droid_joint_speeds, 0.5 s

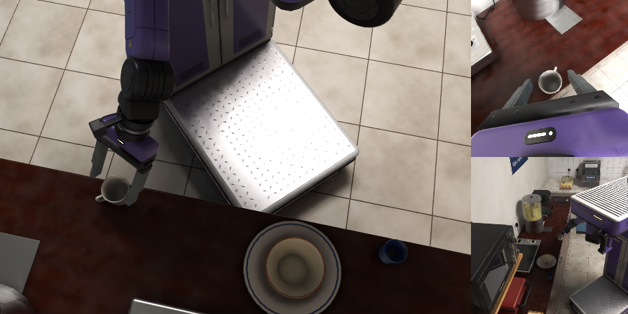R joints 156 97 -113 123 49 -40 -122, 269 -539 75, 21 -58 -79, -94 -34 0, 86. Torso joints 412. Camera 633 -479 1005, -28 18 -94, 55 84 0

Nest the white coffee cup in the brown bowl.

[-0.02, -0.09, -0.03, -0.05, -0.06, -0.01, -0.02, 0.22, 0.001]
